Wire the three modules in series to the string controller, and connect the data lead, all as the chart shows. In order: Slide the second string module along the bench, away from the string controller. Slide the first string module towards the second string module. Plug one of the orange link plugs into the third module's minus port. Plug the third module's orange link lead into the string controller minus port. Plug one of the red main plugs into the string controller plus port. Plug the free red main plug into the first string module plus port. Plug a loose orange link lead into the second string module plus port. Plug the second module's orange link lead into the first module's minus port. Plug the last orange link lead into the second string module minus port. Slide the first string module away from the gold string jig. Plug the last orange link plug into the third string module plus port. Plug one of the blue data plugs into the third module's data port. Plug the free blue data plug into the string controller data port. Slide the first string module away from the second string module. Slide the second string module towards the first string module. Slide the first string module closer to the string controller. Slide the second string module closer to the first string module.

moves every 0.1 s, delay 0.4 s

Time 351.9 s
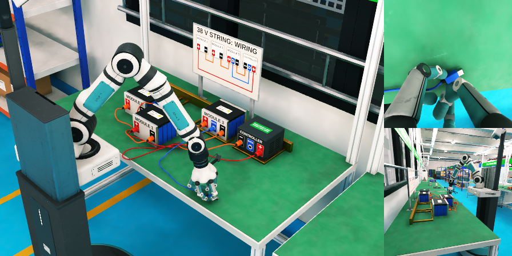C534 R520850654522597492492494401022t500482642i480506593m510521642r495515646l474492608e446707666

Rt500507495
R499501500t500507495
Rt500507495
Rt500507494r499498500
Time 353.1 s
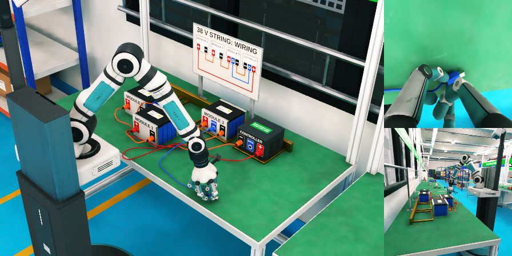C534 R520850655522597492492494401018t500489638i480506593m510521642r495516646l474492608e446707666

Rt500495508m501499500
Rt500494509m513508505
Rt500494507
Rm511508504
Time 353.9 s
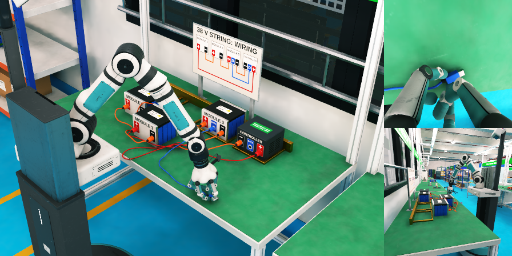C534 R520850655523597493492494401025t500485645i480506593m517527645r495514646l474492608e447707666

Rt500495499
Rt500501497r499499500
Rt500510494
Rt500511496
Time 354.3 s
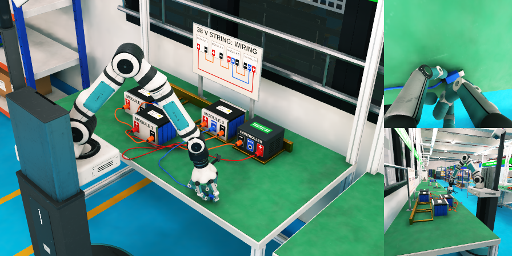C534 R520850655522597493492494401031t500483645i480506593m523531646r495513645l474492608e447707666

Rt500511495
R499501500t500514492
hold
Rt500512492m496495502
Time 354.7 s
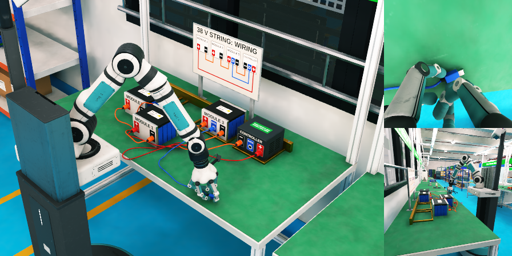C534 R520850655522597493492494401031t500482642i480506593m523532646r495512645l474492608e447707666

Rt500510492
Rt500508493
Rt500506495m496495501
Rt500503498m496495501
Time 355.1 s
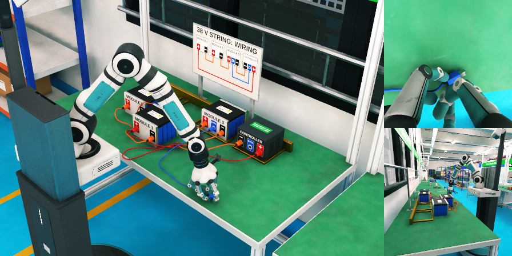C534 R520850655523597493492494401028t500490639i480506593m523532646r496516645l474492608e447707666

Rt500503497m496495501
Rt500502496m495493500
Rt500498501m495492498
Rm494491497
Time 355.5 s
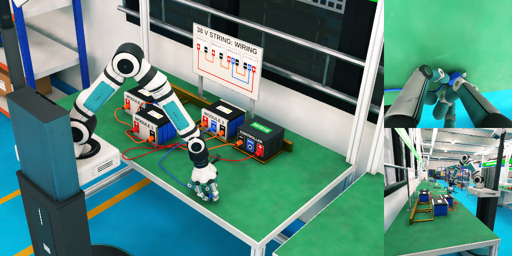C534 R520850655523597493492494401024t500491638i480506593m519527648r496517646l474492608e447707666

Rm494490496r498496500
Rt500501501m495490496
Rt500503501m495490496r498497500
Rt500505501m495490496
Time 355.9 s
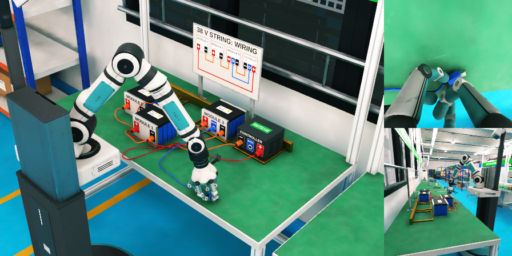C534 R520850655522597493491494401020t500489638i480506593m514521649r496516645l474492608e447707666

Rt500489501m498497497r495504500
Rm501502499r493503500
Rm502506500r493503500
Rt500489499m503507501r492504501
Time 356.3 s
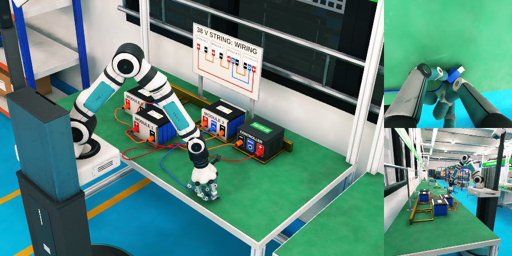C534 R520850655522597492491494401015t500486641i480506593m511514647r497515645l474492608e447707666

Rt500487500m502504501r491506503
Rt500488502m501500500r491510505
Rt500499502m500499500r494509505
Rt500507502r498508504
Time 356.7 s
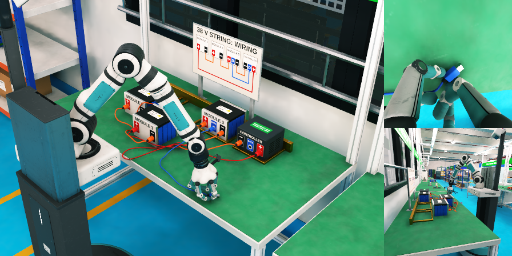C534 R520850655522597493492494401022t500477642i480506593m511514646r493515643l474492608e447707666

Rt500512501m499499500r501506503
Rt500512500r504504502
Rt500510500r505502501
Rt500500503r505500501
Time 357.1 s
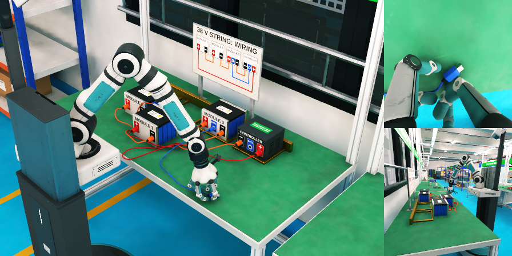C534 R520850655523597493492494401035t500466643i480506593m513517647r489517644l474492608e447707666

Rt500488505r502498501
R500501500501500500500
R502501500504500500500t500490498r492498500
R504502501505500499500t500493496
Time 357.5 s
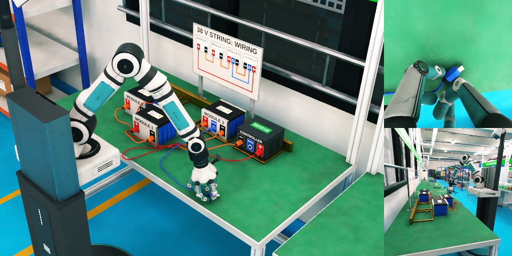C534 R520850655522597493492494401025t500479644i480506593m512516647r494520645l474492608e447707666

R504501501505500499500t500495494r493500500
R503500501504500499500t500498498r492503502
Rt500500502r493504503
R500501501501500500500t500502503r494505504
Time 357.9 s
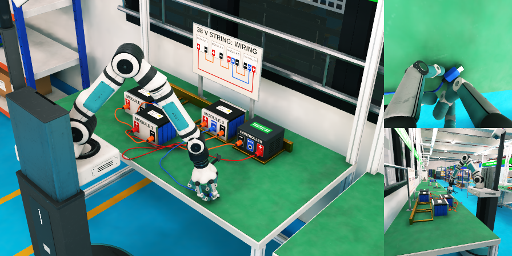C534 R521850655522597495492497400027t500474645i480506593m512516647r495518646l474492608e447707665

Rr498504503
Rt500501501r500503503
R500499500r502502502
Rr503501502
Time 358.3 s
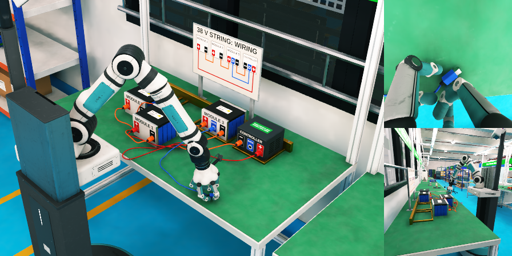C534 R522850655524597500492502400031t500470641i480506593m512516647r490517644l474492608e447707664

Rr503502502
hold
Rr499503501
Rr495503501
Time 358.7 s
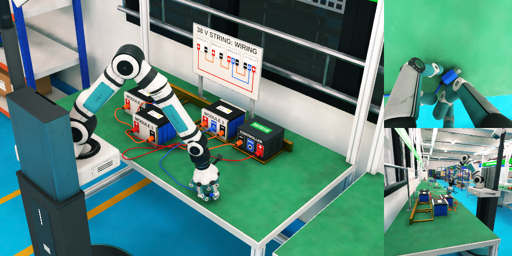C534 R522849655523597501492503400030t500471644i480506593m512516647r491518645l474492608e447707664

R500501500r493503500
R500502500r491502500
Rr490502500
Rr489502502
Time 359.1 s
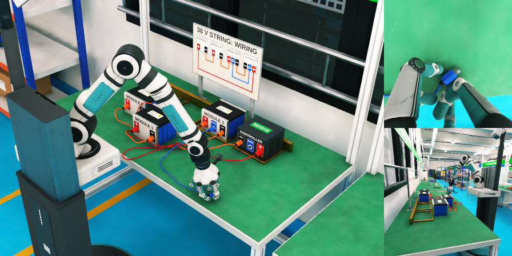C534 R522849656523597501491503400029t500471644i480506593m512516647r494518646l474492608e447707664

Rr491503504
Rr497500503
Rt500508503m499498500r499497502
Rr502493500
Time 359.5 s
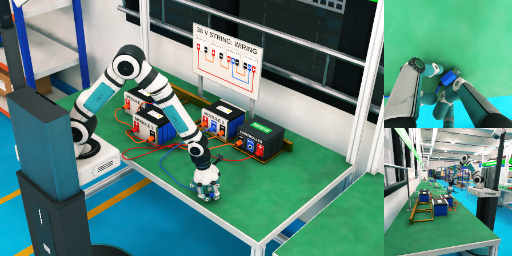C534 R523850655524597501491503400030t500471644i480506593m512516647r490518644l474492608e447707664

R499501500t500508503m499499500r501492500
Rt500505500r501493500
Rt500505500r502494500
Rt500507499r502498501
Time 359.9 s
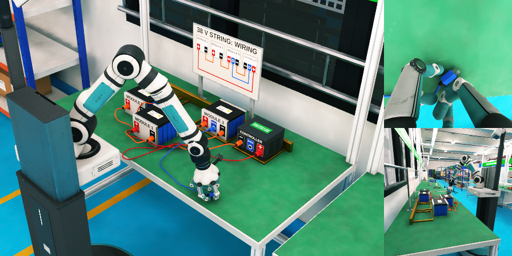C534 R523849655524597501492503400029t500473644i480506593m512516647r489517644l474492608e447707664

Rt500509498r501503503
Rt500511496r499509504
Rt500511494r498513504
Rt500509493r499511502
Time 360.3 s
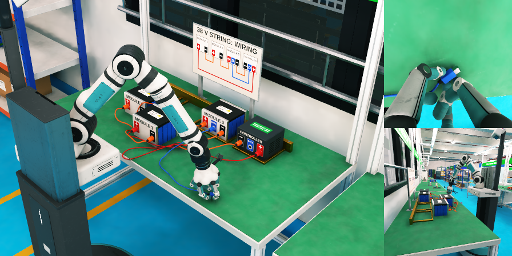C534 R523849656524597501492503400019t500480647i480506593m511515647r491509645l474492608e447707664

Rt500504495r497509502
Rt500499496m499498500r493507502
Rt500495499m499496499r489505503
Rt500500502m497494500r499491500
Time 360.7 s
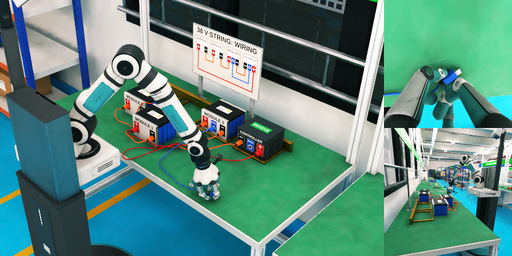C534 R522849656524597501491503400017t500485646i480506593m511516647r493514646l474492608e447707664

Rt500505503m492488493r502486494
Rt500503504m492489492r502486494
Rt500506502m491489492r501490494
Rt500510499m493488492r501491495
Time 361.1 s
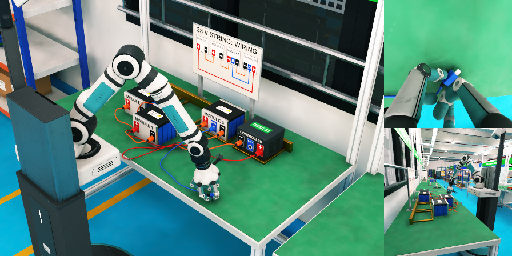C534 R523850655524597501491503400019t500485643i480506593m511515647r493517645l474492608e447707664

Rt500514495m494488492
Rt500515492m496487492
Rt500511493r503492495
Rt500506494
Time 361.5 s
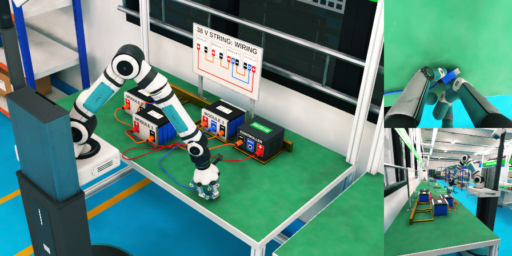C534 R522849655524597501492503400011t500483649i480506593m505510644r492509643l474492608e447707664

hold
hold
hold
R499489501
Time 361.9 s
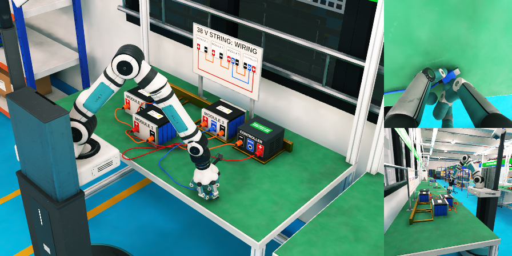C534 R522849655524597501492503400011t500484649i480506593m504511644r491509643l474492608e447707664

R501477504499498500500
R508472516499490499500t500508497
R514474530499483500500t500514495
R519479538499478500500t500518493
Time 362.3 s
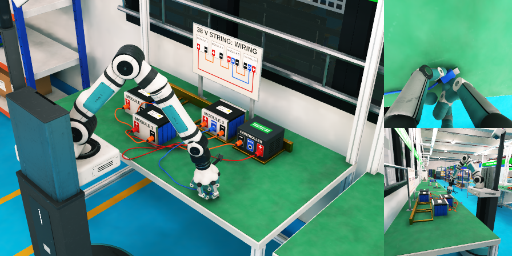C534 R522849655523597501492503400011t500481648i480506593m504508643r491507642l474492608e447707663

R520484540499476500500t500520491r503494496
R520488541499476501500t500524487
R520490541500476501500t500524486
R520495541502476501500
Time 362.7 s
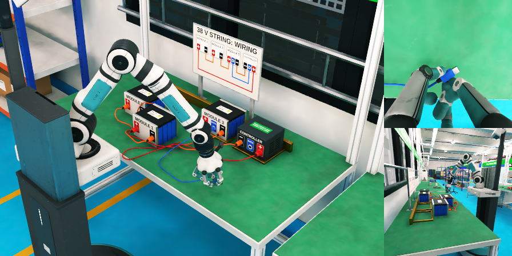C534 R526839662524597503505502400011t500480649i480506593m504507643r491506642l474492608e442704667

R520501541504476501500
R520505541505477502500
R520507540505478503500
R523508539504481502500
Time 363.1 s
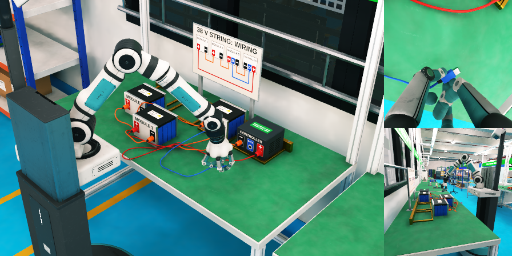C534 R536833683519598511545501411011t500483649i480506593m504510644r491509643l474492608e446706672

R525509537504486501500
R521508529503493501500
R515506519501498500500
R508502509
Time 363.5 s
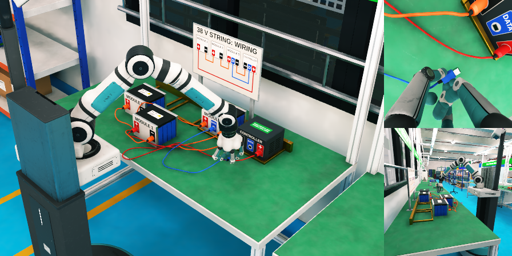C534 R545836701510597522572508431011t500483649i480506593m504510644r491509643l474492608e455714677

hold
hold
R499499499
R500500500
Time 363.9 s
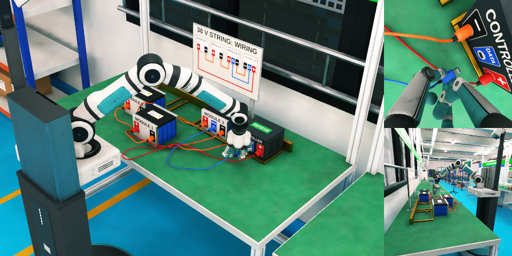C534 R554840712506597525578511439011t500483649i480506593m504510644r491509643l474492608e464724682

R504500505501500498500
R508500510502499497500
R510501512503499496500
R511502512503499496500
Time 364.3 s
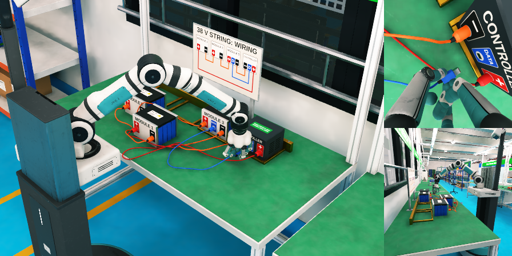C534 R554840712507596525578511438011t500483649i480506593m504510644r491509643l474492608e465725683

R510502511502499496500
R508500510502499497500
R503500506
hold
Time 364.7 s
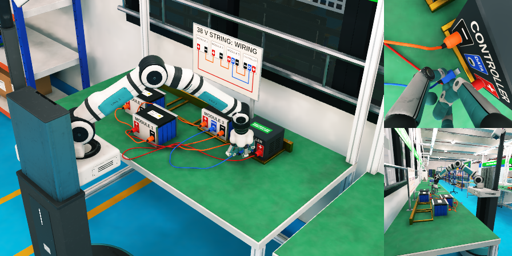C534 R558841717511595528579509440011t500483649i480506593m504510644r491509643l474492608e466727684

hold
hold
hold
R500499500
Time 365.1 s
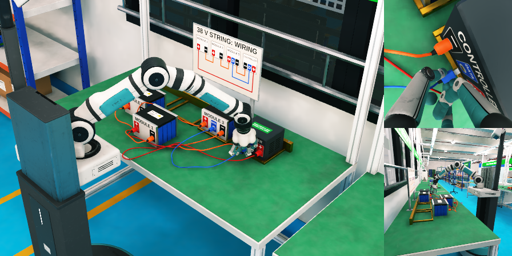C534 R562841720513594530580508441011t500483649i480506593m504510644r491509643l474492608e467729685

R501498502501501499500
R502498503501502499500
R503498503502503499500
R503498504504502497500
R502498503506501493500
R503497503508501491500
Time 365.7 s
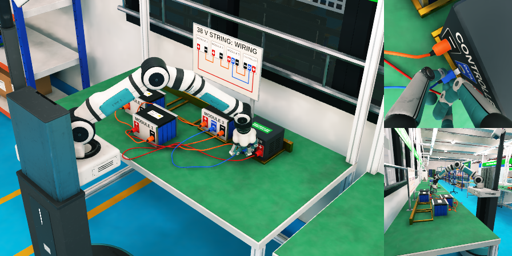C534 R562841721514594531580508440011t500483649i480506593m504510644r491509643l474492608e467729685

R503497502506500493500
hold
hold
R499499500500500500500
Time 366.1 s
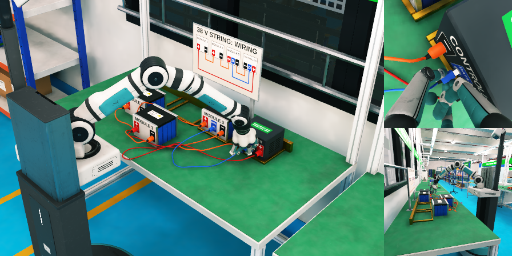C534 R563841722521591537579507439011t500483649i480506593m503510644r490509643l474492608e467728684

hold
hold
hold
hold
